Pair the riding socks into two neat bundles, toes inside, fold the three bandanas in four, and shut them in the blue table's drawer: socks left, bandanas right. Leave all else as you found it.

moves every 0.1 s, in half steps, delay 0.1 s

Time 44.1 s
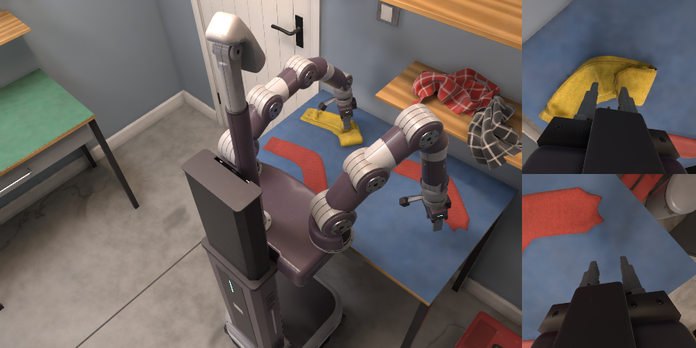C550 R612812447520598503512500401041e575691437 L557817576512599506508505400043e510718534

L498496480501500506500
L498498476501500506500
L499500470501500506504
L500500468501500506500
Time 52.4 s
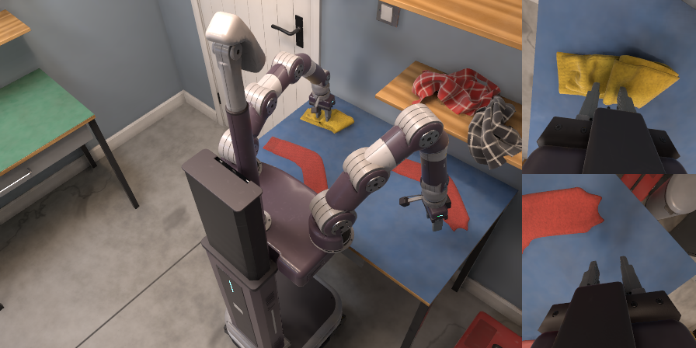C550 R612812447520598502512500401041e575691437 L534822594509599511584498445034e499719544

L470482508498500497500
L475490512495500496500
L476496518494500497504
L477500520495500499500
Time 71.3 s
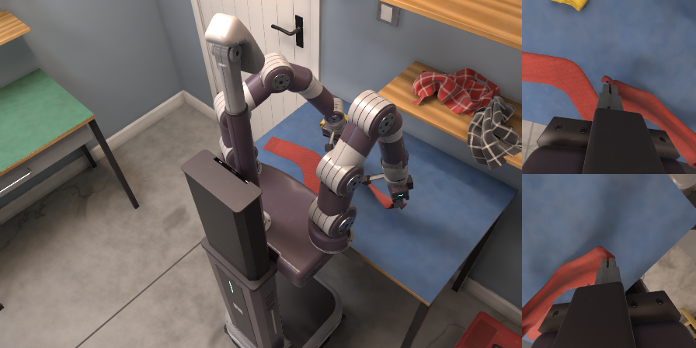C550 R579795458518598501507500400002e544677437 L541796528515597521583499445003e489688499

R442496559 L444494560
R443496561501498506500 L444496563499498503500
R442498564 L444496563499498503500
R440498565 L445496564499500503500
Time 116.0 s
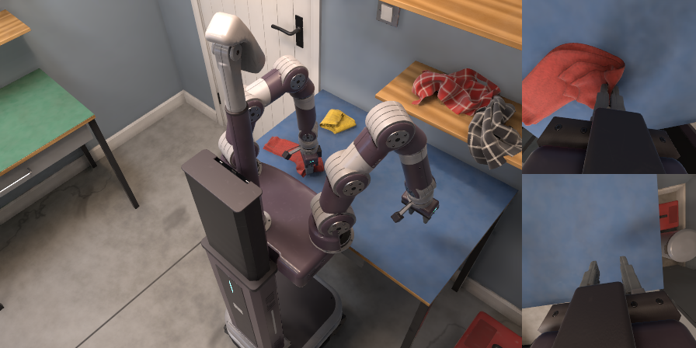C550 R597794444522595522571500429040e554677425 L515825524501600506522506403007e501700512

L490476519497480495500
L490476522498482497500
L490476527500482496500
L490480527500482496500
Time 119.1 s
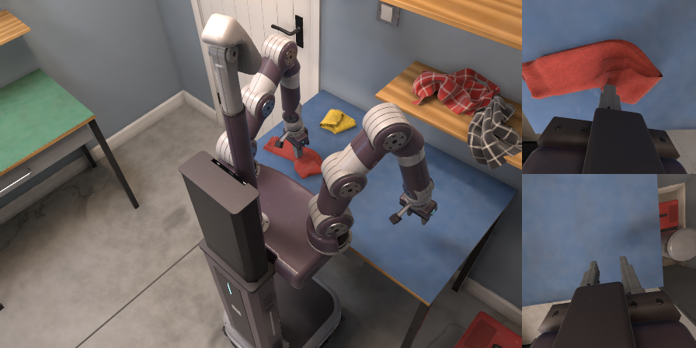C550 R595794442522595522571500429040e552677423 L507819538508600502557497418000e494693526

L507498508 B494500500
Re497500499 L509498508498500501500e500502500 B494500500
L509498511e494504497 B493500500
L508498509e493504495 B493500500
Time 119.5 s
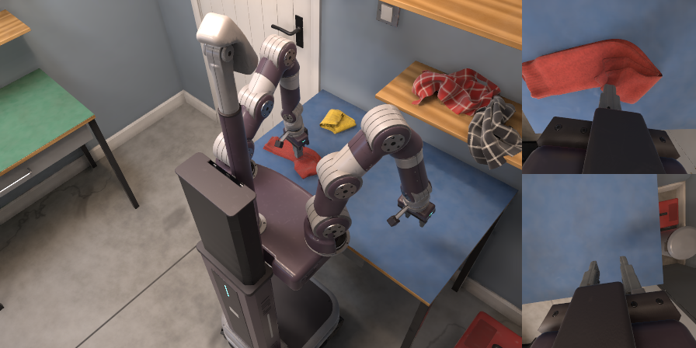C550 R593794440522595522571500429040e550677421 L507819538508600502557497418000e493694525

L508494509e499502498 B493500500
L509498508e503504501 B493500500
L510500510 B493500499
L509498511 B493500499
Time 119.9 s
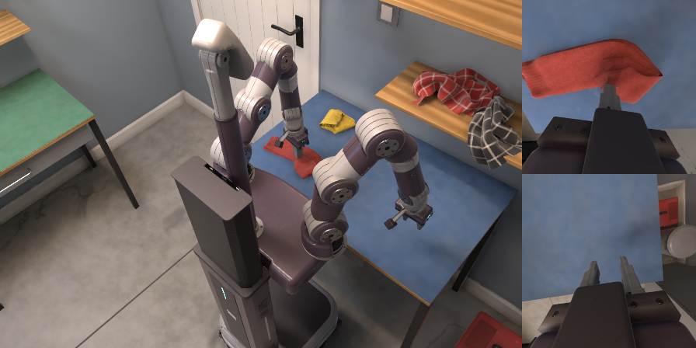C550 R591794438522595522571500429040e548677419 L507818538508600502557497418000e491694523

L508498509 B492500500
L508498509 B492500500
L508498509 B493500500
L509498508 B494500500
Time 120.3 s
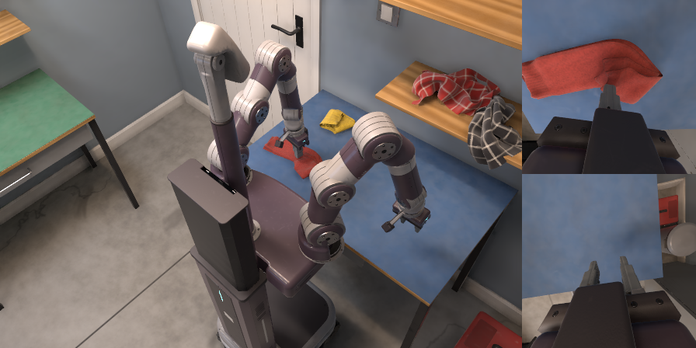C550 R588794435522595522571500429040e545677416 L507818538508600502557497418000e489695521

L509500508 B494500500
L507498508 B494500500
L506498506 B494500500
L506498506 B494500500
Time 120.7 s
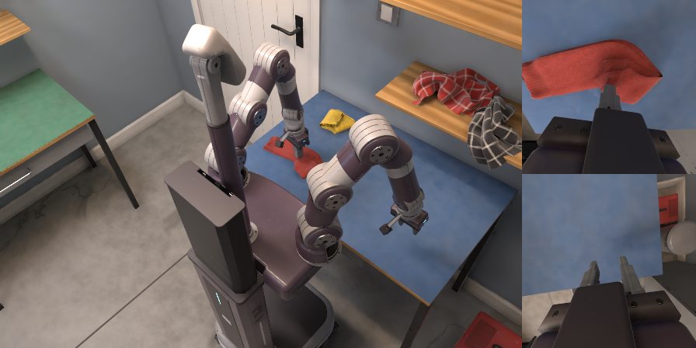C550 R586794434522595522571500429040e543677414 L507818538508600502557497418000e488695520

L506498506 B495500500
L505498504 B496500500
L505500504 B497500500
L502500503 B497500500
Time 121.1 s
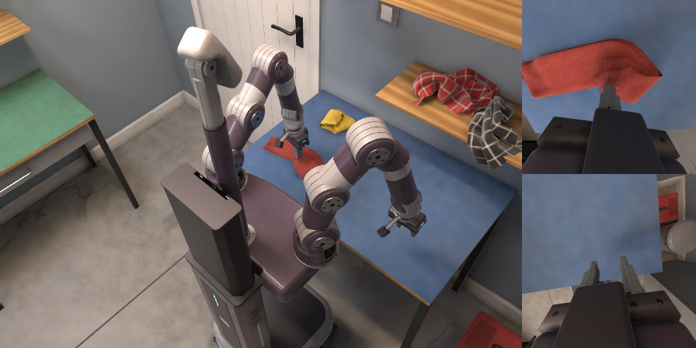C550 R585794432522595522571500429040e542677413 L507818538508600502557497418000e487696519

L501498502
L501498502 B498500500
hold
hold
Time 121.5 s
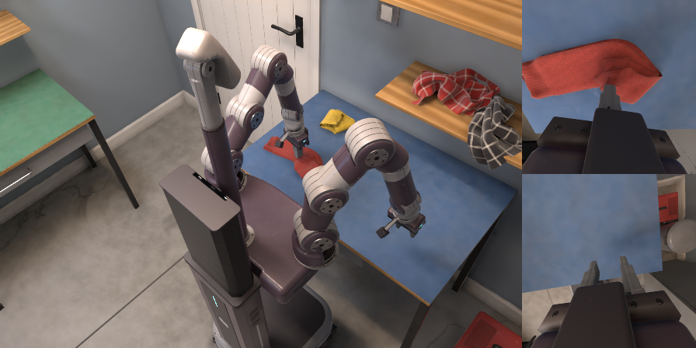C550 R584794431522595522571500429040e541677412 L507819538508600502557497418000e487696518

hold
hold
L497490499
L496484498
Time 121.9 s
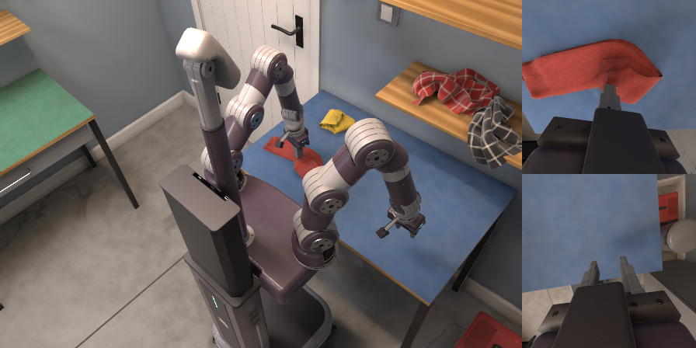C550 R584794431522595522571500429040e541677412 L507818538508600502557497418000e486696518

L498488497
hold
hold
hold
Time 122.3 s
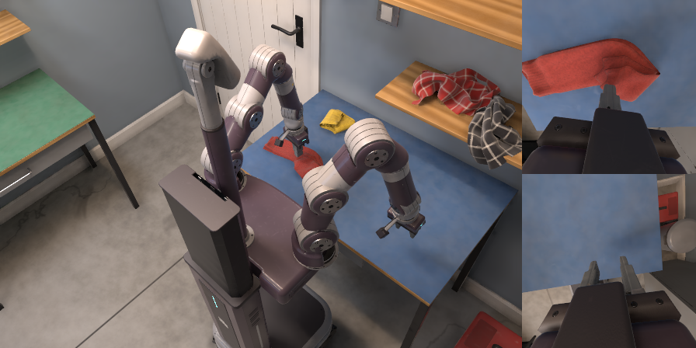C550 R584794431522595522571500429040e541677412 L507817537508600502557497418000e486695517

hold
L500498500501500497500
L504496502
L509496504502498496500
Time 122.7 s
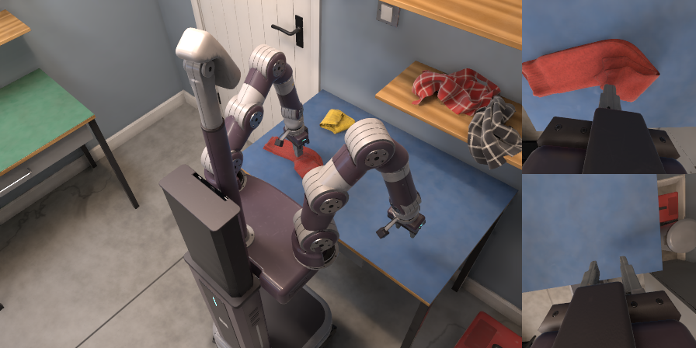C550 R584794431522595522571500429040e541677412 L507817538509600502557497418000e485694517

L517496506505498493500
L522494510506498490500
L525490515508498491500
L526488517513496490500
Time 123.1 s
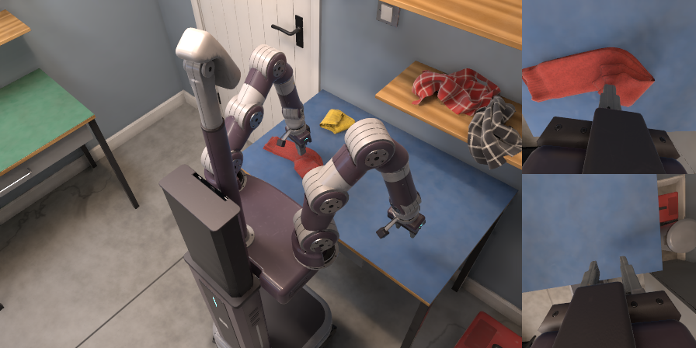C550 R584794431522595522571500429040e541677412 L511816540514599506558497419000e486694516

L525488523515494489500
L521488527516492491500
L514486529516492495500
L506486527518492499500
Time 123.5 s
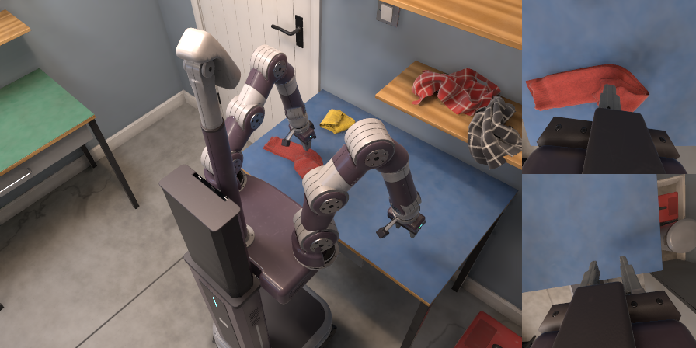C550 R584794431522595522571500429040e541677412 L516814544519597516562501421000e487694515

L496488525516490504500
L486490520514488508500e506498490
L480492514511490515500e505498488
L476494510507494517500
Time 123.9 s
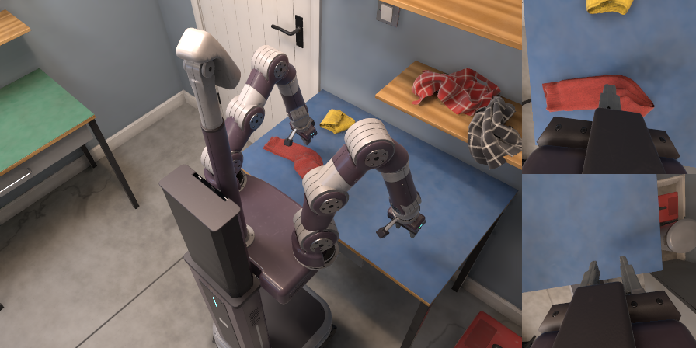C550 R584794431522595522571500429040e541677412 L515811550513595530568513428000e488693513

L472494504501498518500e501498495
L474496494497502518500
L477498484491502517500e501500497
L481500476486504512500e501500497
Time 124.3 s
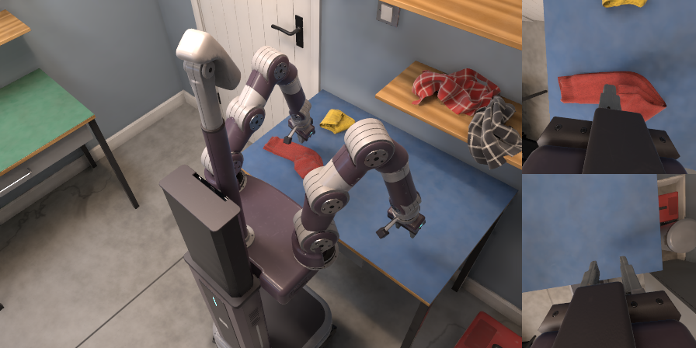C550 R584794431522595522571500429040e541677412 L510811550501596529566522428000e488693512

L488500468483504510500e501500497
L495502464481506507500e502500499
L503502461479506503500e502500499
L507500461478506499500e500500500
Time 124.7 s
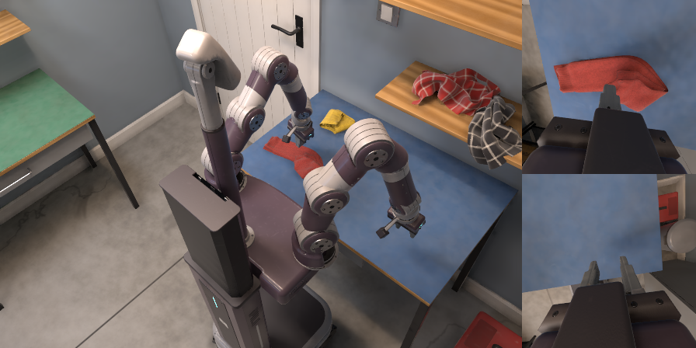C550 R584794431522595522571500429040e541677412 L508811543495598517562516423000e488693511

L509498464481506495500e500498500
L511498471484506496500e500500500
L511498475486506496500e500500500
L510498481490504494500e500500500
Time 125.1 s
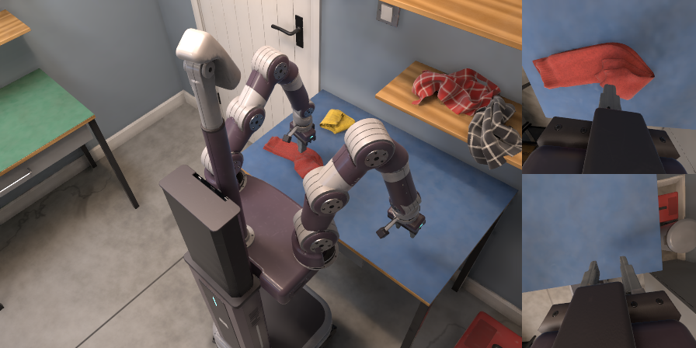C550 R584794431522595522571500429040e541677412 L511811536498600504559504419000e488692511

L506498490e500500500
Le500500500
L499498498499502498500e500500500
Le500500500
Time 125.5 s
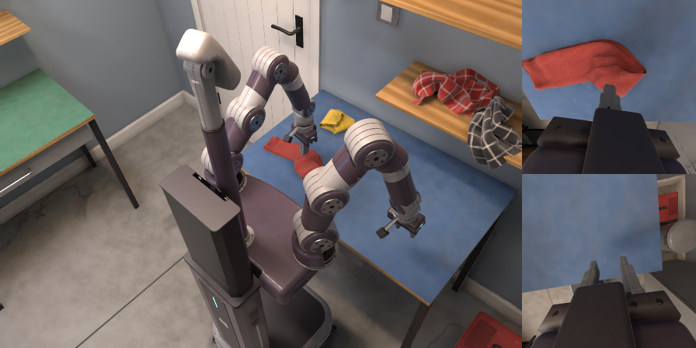C550 R584794431522595522571500429040e541677412 L512811534500600500557500418000e488692511

Le500500500
hold
hold
L497506499
L497514499
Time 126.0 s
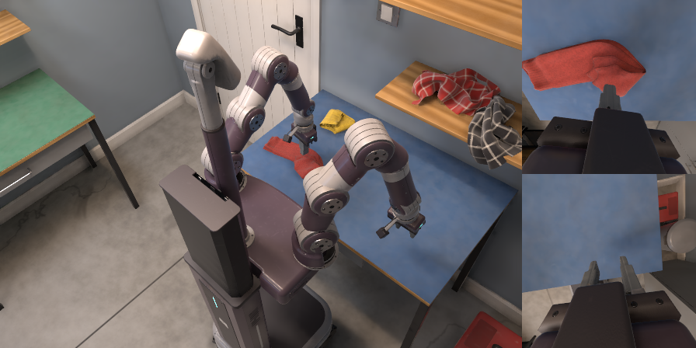C550 R584794431522595522571500429040e541677412 L512811534500600500557500418000e488693511

L498520501
L498524501
L497526499
L499528498
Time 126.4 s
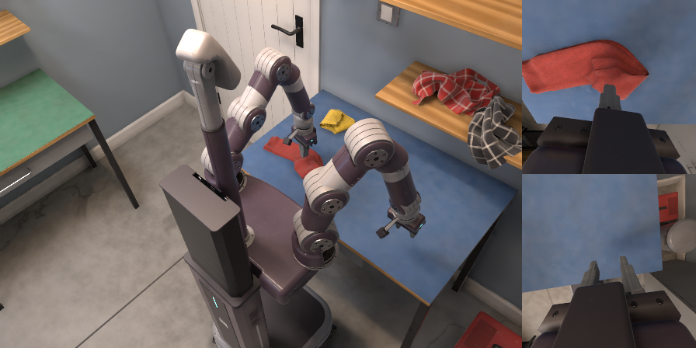C550 R584794431522595522571500429040e541677412 L512816534500600500557500418000e490696514

L499526498500498500500
L497526499
L497524499
L497522499
